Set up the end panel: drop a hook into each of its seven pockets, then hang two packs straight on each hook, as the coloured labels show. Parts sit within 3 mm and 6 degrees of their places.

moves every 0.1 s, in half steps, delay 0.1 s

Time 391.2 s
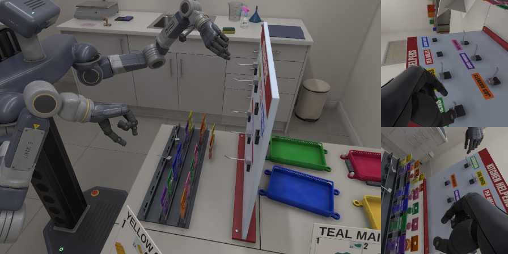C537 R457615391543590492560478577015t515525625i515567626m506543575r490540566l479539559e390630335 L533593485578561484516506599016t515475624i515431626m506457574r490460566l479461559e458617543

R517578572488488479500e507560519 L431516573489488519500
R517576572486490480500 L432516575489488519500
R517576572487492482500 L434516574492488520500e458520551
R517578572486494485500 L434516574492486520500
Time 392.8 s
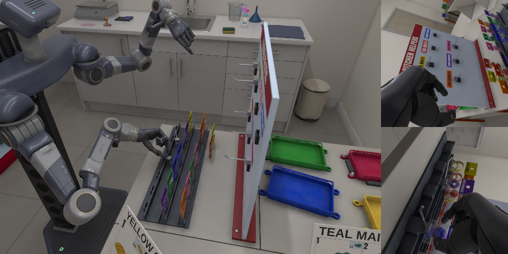C537 R475679445571557458550500586015t515525625i515567626m506543575r490540566l479539559e417665369 L501602521559580487490523597016t515475624i515431626m506457574r490460566l479461559e437631568

hold
hold
hold
hold
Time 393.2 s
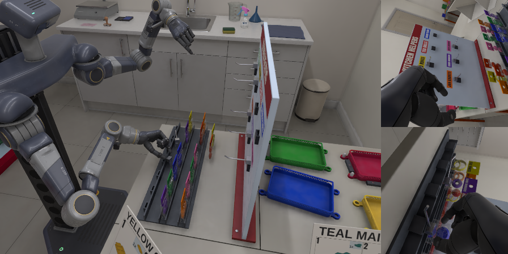C537 R475681445571557458550500586015t515525625i515567626m506543575r490540566l479539559e416665368 L501602521559580487490523597016t515475624i515431626m506457574r490460566l479461559e437631568

hold
R499498498 L497498495
R499496498
hold
L497496499
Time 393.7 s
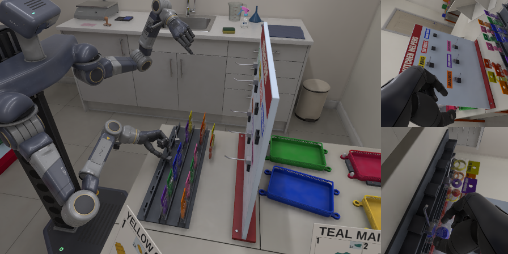C537 R475680445571557458550500586015t515525625i515567626m506543575r490540566l479539559e416665368 L501602521559580487490523597016t515475624i515431626m506457574r490460566l479461559e437631568

Le495494504
hold
hold
R500512496
